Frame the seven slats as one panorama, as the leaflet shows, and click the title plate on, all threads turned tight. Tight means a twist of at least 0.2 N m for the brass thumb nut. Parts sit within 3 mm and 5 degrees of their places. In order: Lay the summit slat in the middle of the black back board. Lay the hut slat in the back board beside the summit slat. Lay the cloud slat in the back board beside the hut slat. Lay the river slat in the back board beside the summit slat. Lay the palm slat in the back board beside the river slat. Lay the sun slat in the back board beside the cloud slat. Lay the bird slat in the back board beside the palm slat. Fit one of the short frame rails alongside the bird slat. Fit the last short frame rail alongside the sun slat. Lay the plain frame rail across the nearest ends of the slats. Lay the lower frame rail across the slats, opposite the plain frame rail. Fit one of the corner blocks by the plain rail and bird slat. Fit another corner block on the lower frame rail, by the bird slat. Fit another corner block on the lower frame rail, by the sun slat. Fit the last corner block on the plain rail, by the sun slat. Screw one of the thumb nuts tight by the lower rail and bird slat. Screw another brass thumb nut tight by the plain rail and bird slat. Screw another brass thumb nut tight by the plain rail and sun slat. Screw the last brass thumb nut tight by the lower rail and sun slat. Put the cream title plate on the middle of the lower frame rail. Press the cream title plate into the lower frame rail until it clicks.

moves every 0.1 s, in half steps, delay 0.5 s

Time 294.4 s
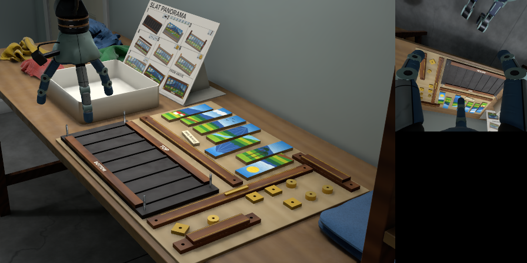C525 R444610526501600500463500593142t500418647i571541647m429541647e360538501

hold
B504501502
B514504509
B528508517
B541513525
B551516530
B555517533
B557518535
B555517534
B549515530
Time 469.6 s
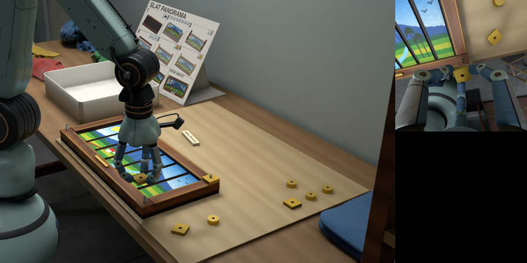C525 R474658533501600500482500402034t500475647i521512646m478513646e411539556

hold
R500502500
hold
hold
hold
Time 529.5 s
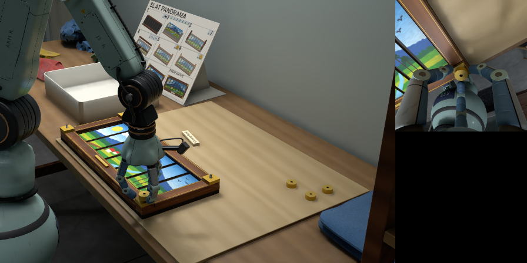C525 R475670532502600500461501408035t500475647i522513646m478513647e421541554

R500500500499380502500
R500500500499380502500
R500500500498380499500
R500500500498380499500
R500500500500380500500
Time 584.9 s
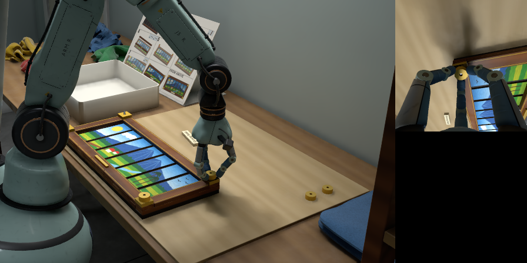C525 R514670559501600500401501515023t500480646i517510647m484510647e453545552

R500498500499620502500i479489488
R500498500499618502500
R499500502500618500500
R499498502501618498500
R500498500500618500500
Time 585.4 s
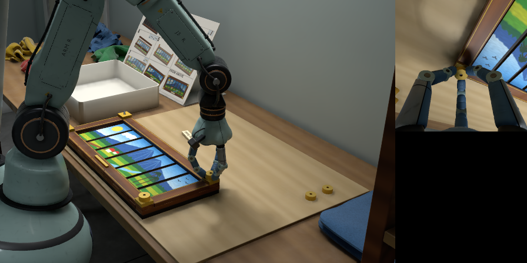C525 R514670559501600500459500591020t500482646i516509646m485509646e453545552

R500500500500620500500
R500500500500618500500
R499498502500618500500
R499500502500618500500
R500500500500620500500
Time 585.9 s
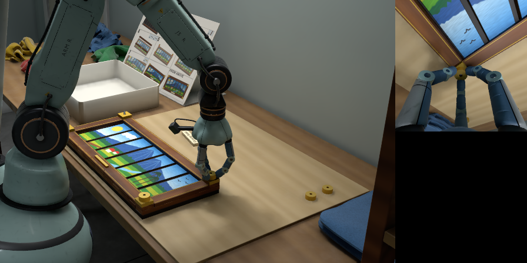C525 R514670559501600500564499577020t500482646i515510646m484509646e453545552

R500498500500620500500
R500500500500618500500
R500500500500618500500
R500500500500618500500
R500500500500620500500
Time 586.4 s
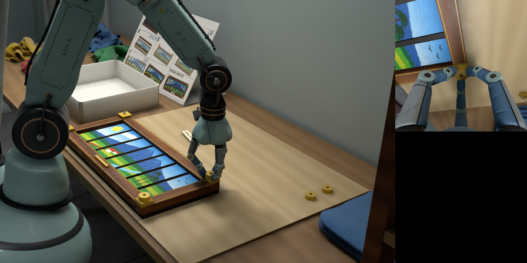C525 R514670559501600500597499477020t500482646i515510646m484509646e453545552

R499500502500618500500
R499500502498620499500
R499500502498618499500
R500500500500618500500
R500500500500612500500t500512494i484490491m515491492
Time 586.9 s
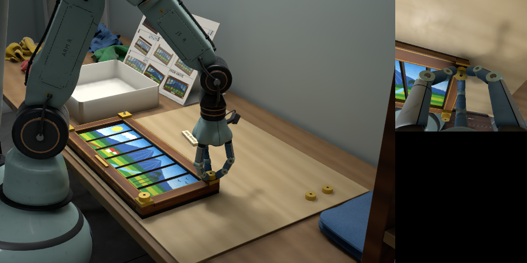C525 R514670559500600500523500403020t500482646i515510646m484509646e453545552

R499500502500576500500t500504499i494497498m505497498
R499500502500528500500t500499500i501501500m499500500
R500500500500462500500t500497500i502502500m497501500
R500500500500408500500t500495500i503503500m495502500
R500500500500386500500t500494499i505502499m494503499
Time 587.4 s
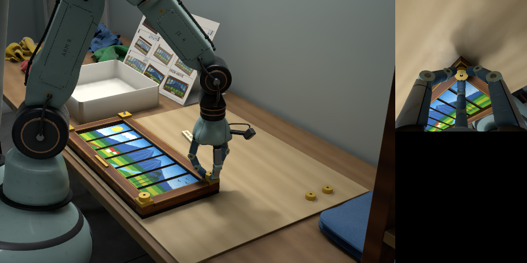C525 R514670559501600500423501436020t500482646i515510647m484510646e453545552

R500500500500380500500t500495500i505501499m495503500
R500500500500380500500i503500500m498501500
R500500500500380500500
R500500500500380500500
R500500500500380500500
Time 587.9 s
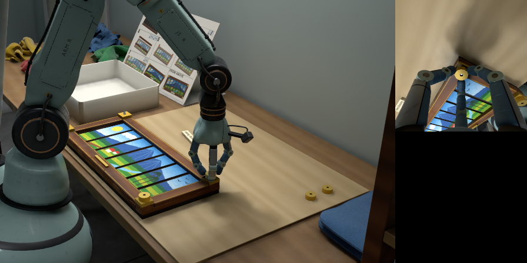C525 R514670559501600500422501437027t500479647i518512647m482511647e453545552

R500500500502382501500
R500500500502382501500
R500500500500380500500
R500500500500380500500
R500500500500380500500
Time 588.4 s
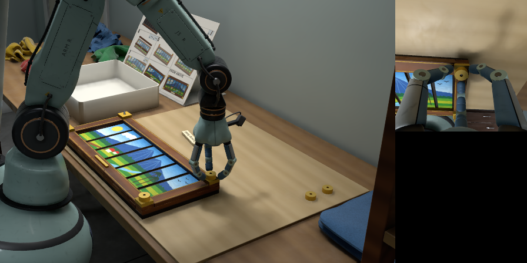C525 R514670559501600500524500403035t500474647i522513647m478513646e453545552

R500500500500378500500
R500500500500380500500
R500500500500382500500
R500500500500380500500
R500500500500378500500
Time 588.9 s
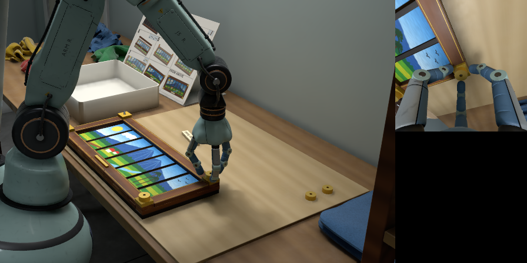C525 R514670559501600500598499478035t500474647i522513647m478513646e453545552

R500500500500380500500
R500500500500380500500
R500500500500382500500
R500500500500380500500
R500500500500378500500
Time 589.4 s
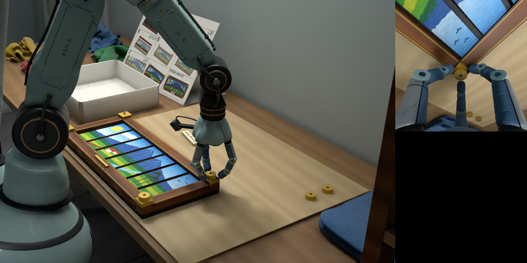C525 R514670559501600500562499579035t500474647i522513647m478513646e453545552

R500500500500380500500t500505500i495497500m504498500
R500500500500382500500
R500500500500390500500t500505500i495497499m504498500
R500500500500428500500t500505500i495497499m504497500
Rt500505500i499499499m504497500
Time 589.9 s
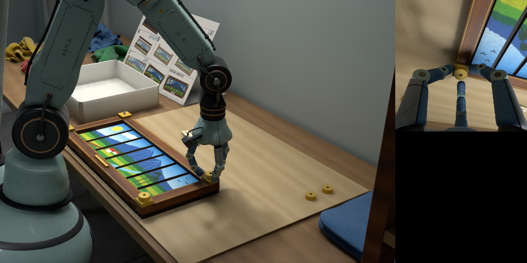C525 R514670559501600500456500590035t500474647i522513647m478513646e453545552

Rt500500499
Rt500502499i499499499m501500499
R500500500500508500500t500508496i490494495m508495495
R500500500500548500500t500515494i482489491m516491491
R500500500500590500500t500518492i479488488m519489489
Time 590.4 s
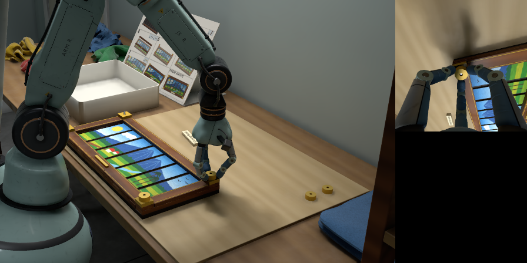C525 R514670559500600500401501515025t500480647i518511647m482511646e453545552

R498500499500612500500t500518491i478488487m520488488
R498500499500616500500t500520490i476487485m522486486
R498498499500614500500t500522489i474485483m524485484
R498498499500616500500t500523488i473485482m526485483
R498500499500616500500m526485482
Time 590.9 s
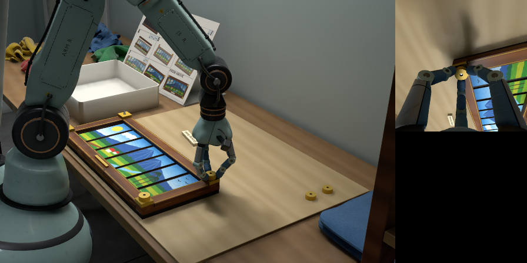C525 R514670559501600500404501528021t500481646i517510646m485509646e453545552

R498500499500616500500i474484482
R498500499500616500500
R497500501500616500500
R497500501500616500500
R497500501500614500500
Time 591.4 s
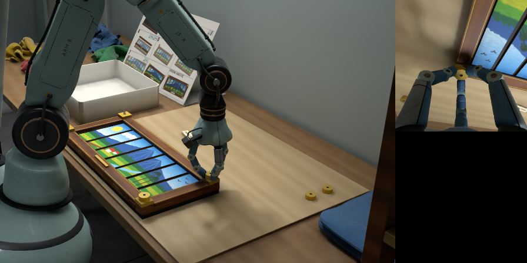C525 R514670559501600500477500597020t500482646i515510646m485509646e453545552

R497500501502600501500
R497500501502582501500
R497500501500566500500
R497500501500552500500
R497500501500532500500t500521488m525482482
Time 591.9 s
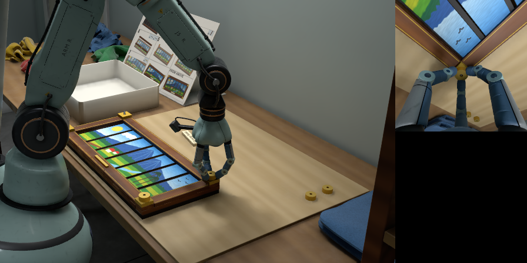C525 R514670559501600500575499566020t500483646i515510646m485509646e453545552

hold
hold
hold
R497500501500516500500i472485482
R497500501500534500500
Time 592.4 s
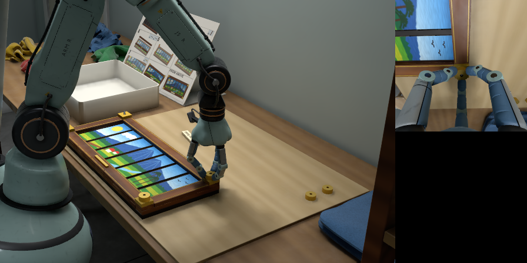C525 R514670559501600500600499500020t500483646i516509646m485511646e453545552

R499500502499540502500
R499500502499540502500
R499500502500540500500i471486481m524481482
R499500502500540500500
R499500502500542500500
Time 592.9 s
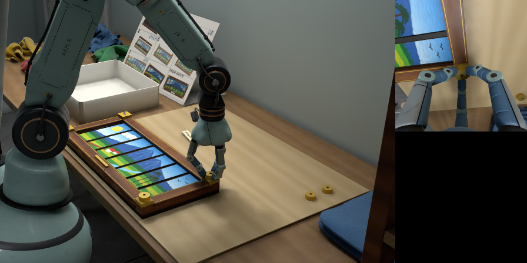C525 R514670559501600500599499490020t500483646i516509646m486511646e453545552

R499500502500542500500
R499500502500542500500
R499500502500542500500i470488481m523479482
R499500502500540500500
R500500500500538500500i469489481m522477482
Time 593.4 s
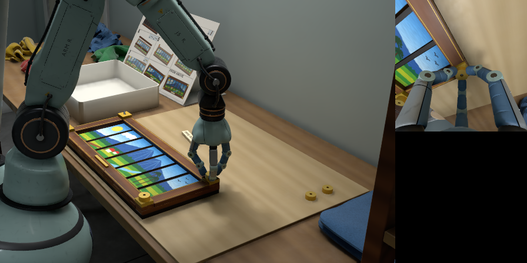C525 R513670559501600500589499454020t500483646i517509646m486511646e453545552

R500500500500524500500
R500500500500510500500i468492480m520475481
hold
Ri468494481m520473481
R496500498500502500500
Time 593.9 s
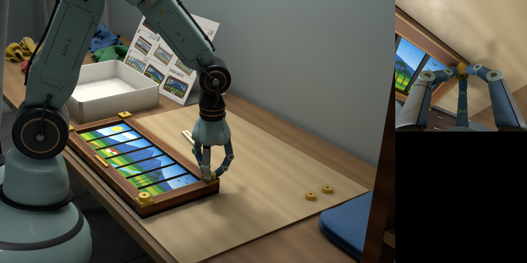C525 R513670559501600500565500424020t500483646i518508646m487512646e453545552

R496500498500516500500
R498500499500530500500i468495482m520472481
R498500499500536500500
R497500501500538500500t501521488i468497481m519470480
R497500501500538500500t501522488i471492482m519470480
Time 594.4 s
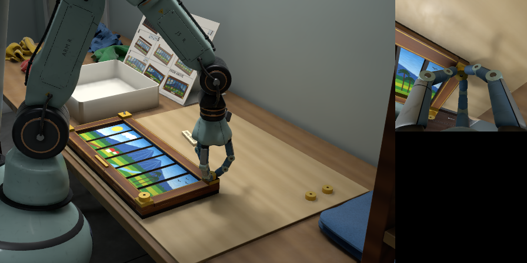C525 R514670559501600500557500417020t500483646i517506646m487513646e453545552

R497500501500536500500
R497500501500524500500t501521489i470490482m523478481
Rt501520489i470489481m526489483
Rt500511494i486481487m520504492
Rt500510494i496487495m521502491
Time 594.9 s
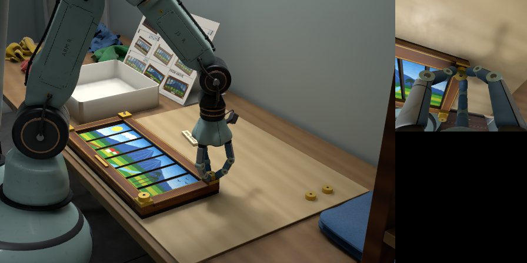C525 R514670559501600500535500406020t500483646i515510646m485511646e453545552

Rt500510494i499489498
Rt500510494i497493497m519498491
Rt500503497i504498502m512501496
Rt500488503i518507508m497509503
Rt500479504i528512511m486516506
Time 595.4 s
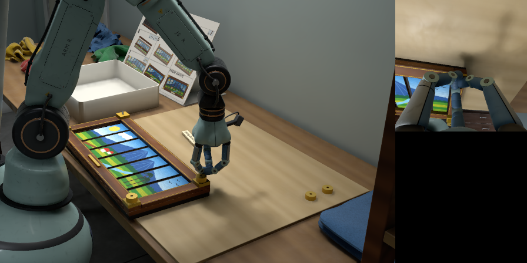C525 R513670559501600500518500402003t500495640i491506634m490492638e453545552

Rt500480504i526512509m484517506
Ri519504505m485516506
Rt500495501m484517507
Rt500498501m485516507
Rm485517507
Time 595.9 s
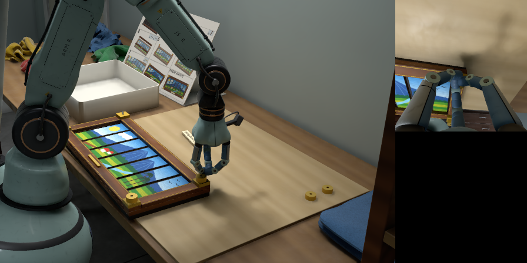C525 R513670559501600500518500402002t500493642i495506637m489493640e453545552

Rm484519507
Rm483521507
Rm483523507
Rm484523506
R500508496m486523505
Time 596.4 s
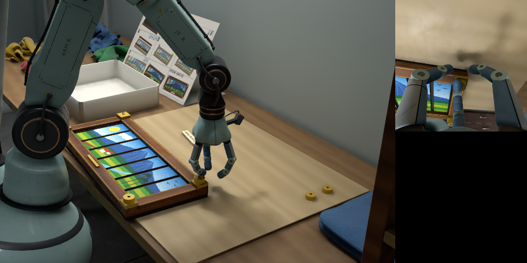C525 R514670559501600500518500402031t500473646i522513646m482501642e452545552

Rm487524505
R498504495m487524504
R498484495m487525504
R494464490500496500500m490522502
R475462477500492500500m497512500
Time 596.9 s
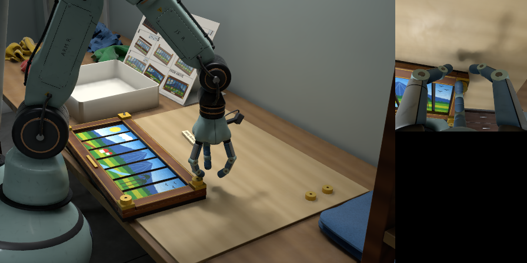C525 R513669560501600500518500402036t500473647i523513646m477508645e452544552

R461478466501488498500m506491499
R462502469501488498500m511484498
R471516477500492500500m511483498
R487514490m507488498
R497504496m503493499
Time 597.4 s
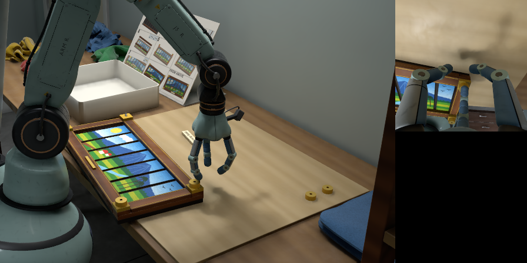C525 R513665559500600500518500402050t500473647i523513646m466531649e449543551

hold
hold
hold
R495510487
R491518476499500502500
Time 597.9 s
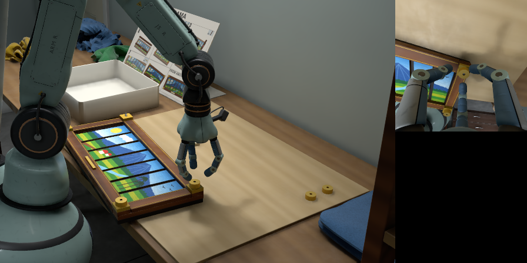C525 R505665552501600500526500403040t500473647i523513646m476518647e442541549

R495520482
R499518493
R500512500
R500508500
hold
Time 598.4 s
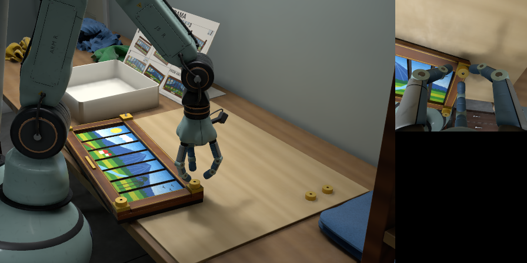C525 R504666550501600500526500403038t500473647i523513646m477514647e443541549

hold
hold
Rt500506500i496498501m505497500
hold
Rt500506500i496498500m505497500
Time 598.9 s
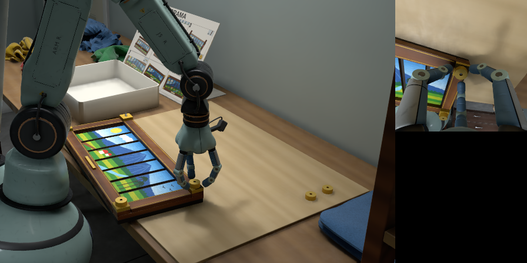C525 R504670548500600500526500403038t500473647i523513646m477514647e446542549

Rt500506500i495497500m505496500
Rt500506500i495497500m505497500
Rt500501500i495497500m505497500
Rt500503499i498499499m502498499
Rt500507496i492495495m508495495
Rt500513494i486492492m514492492
Rt500516493i483490490m517490490
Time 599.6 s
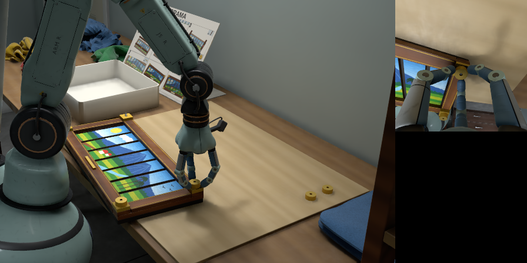C525 R504670548500600500526500403026t500479647i519511647m482511647e446542549

hold
Rt500514494
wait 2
R503500504500498500500
R507500508
R514498513500496500500
R518500518500494500500
R521500521500494500500
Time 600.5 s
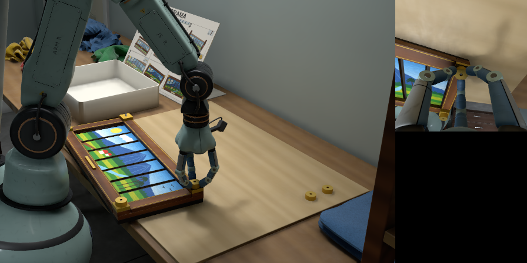C525 R504670548500600500526500403021t500482647i516510646m484509647e446542549

R523498522500492500500
R525498523501492498500
R523500522501494498500
R519498520500494500500
R516498517500494500500i485489491m517490490
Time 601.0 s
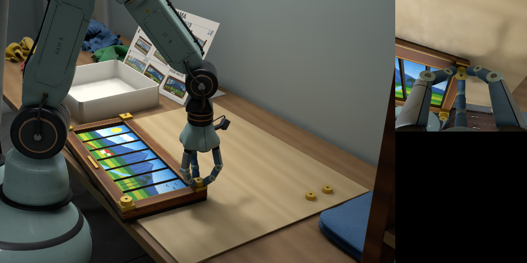C525 R507670551500600500530500404020t500482647i516510646m484509647e448543550

R512500512
R507500508500498500500
R505498504
hold
hold
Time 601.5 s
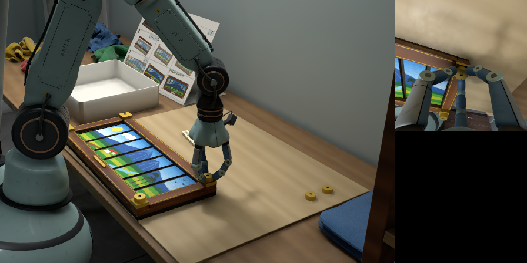C525 R512670557500600499536500407020t500482647i516510646m484509647e452544551

hold
R500500500
hold
hold
hold
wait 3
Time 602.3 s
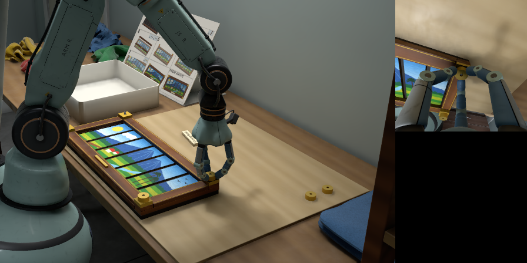C525 R513670558500600499537500407020t500483647i516510646m484510647e453545552

hold
Rt500509496i490492495m513493494
Rt500503499i497497499m504498499
Rt500499500i501501500m499501500
Rt500497500i503502500m497502500
Rt500494499i504502499m496502499
Rt500494499i505502499m495502499
Rt500496500i503501500m497501500
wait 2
Ri500499500
R501500498
hold
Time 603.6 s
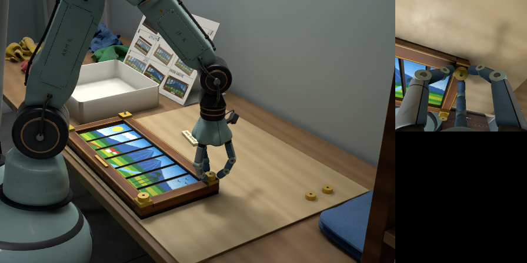C525 R514670558500600500537499407032t500476646i520513646m479512646e453545552

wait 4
Rt500505500i496498500m505497500
hold
Rt500505500i496498500m505497500
Rt500505500i496498500m505497500
Rt500503500i496498500m501500500
Rt500500499i496498500
Rt500505497i495497497m507496496
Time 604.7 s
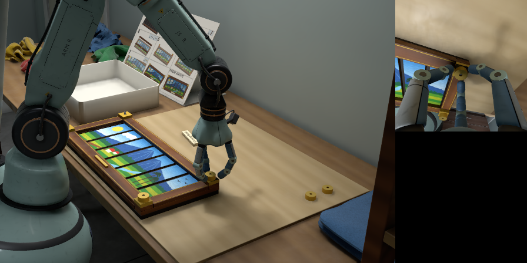C525 R514670558500600499537500407032t500476647i521512646m479512647e453545552

Rt500511495i488493493m515491492
Rt500513495i486492492m517490491
Ri487492493
Rm515491492
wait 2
R500498500500518500500
R500500500500538500500
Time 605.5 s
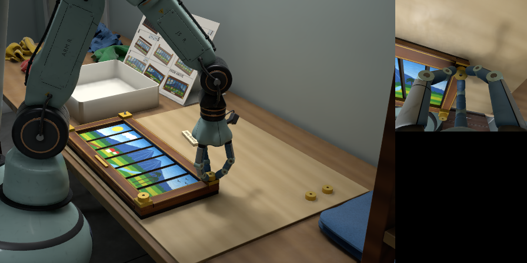C525 R514670558500600500537500407021t500482646i516509646m484509646e453545552

R502500501501546498500
R502498501501546498500t500512494i484494492m514488492
R502498501500542500500t500514493i482494490m515485490
R502500501500538500500t500516492i479495489m516483489
R500500500500522500500i478495489m517480487
R500498500500508500500i479497490m516479488
Ri478498490m515478488
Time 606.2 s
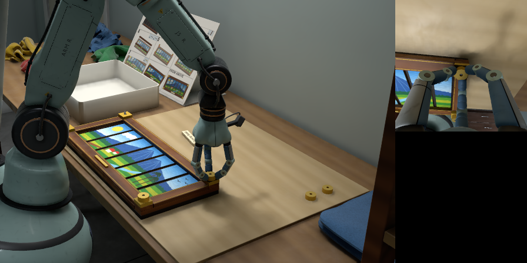C525 R513670558500600500511500401021t500482646i517507646m486512646e453545552

Ri478499490m514477487
hold
Ri478500490m514476487
R497498501498510499500
R497498501498524499500i477502490m514475487
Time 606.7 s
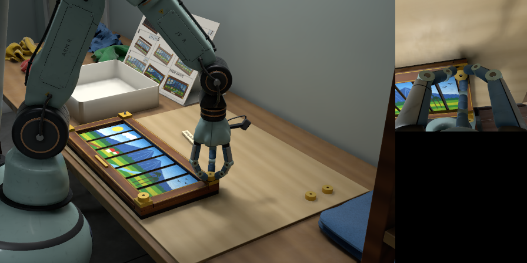C525 R514670558500600500490500401020t500482646i516505645m487514647e453545552

R499500502500534500500m513474486
R499500502500538500500
R499500502500532500500i479501490m512473486
R499500502i481497491
R500500500500506500500i479495489m516479486
Ri478494489m518487489
Rt500509496i480489489m512506499
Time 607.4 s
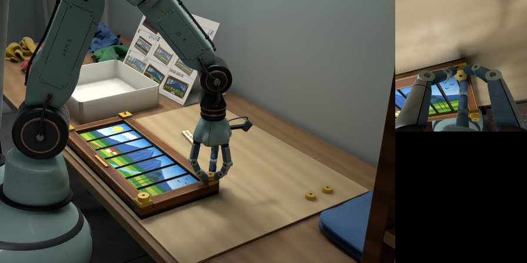C525 R514670558500600500476500403020t500482646i515507645m487514646e453545552

Rt500502500i497490497m509510501
R495504502i496491497m508506500
R495504502t500498500i499493498m505507501
Rt500490502i507498501m496511504
R496498503t500484504i513504503m488515506
